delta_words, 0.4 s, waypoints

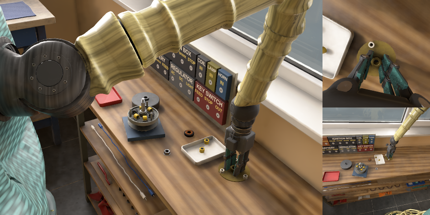R 266 875 989, 0 100 0, 69 0 -73, 27. Base. Camera 898, 1 55 84, 100 -2 0

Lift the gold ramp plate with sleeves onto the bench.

R right 2 up 22 away 1 cw 1 open 10
